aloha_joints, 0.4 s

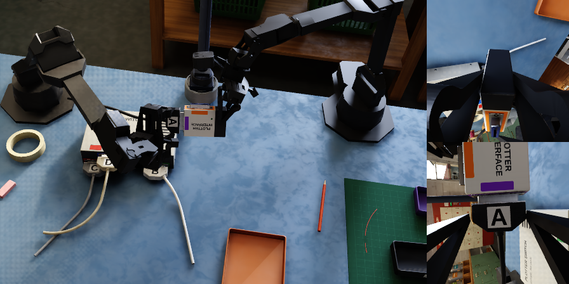R joints 38 41 58 62 114 150, 308 -70 948, -87 35 -35, 38 2 -92, 66. L joints 67 7 91 -15 58 -20, 287 48 951, 36 -30 -88, 93 2 37, 27. Camera 1129 -4 1835, -65 3 -76, -2 100 6
[1.169, 0.118, 1.581, -0.257, 1.015, -0.353, 0.41, 0.658, 0.710, 1.021, 1.090, 1.993, 2.617, 1.00]

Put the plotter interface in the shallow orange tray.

[1.170, 0.117, 1.585, -0.267, 1.016, -0.333, 0.26, 0.529, 0.470, 1.195, 0.922, 1.876, 2.497, 1.00]
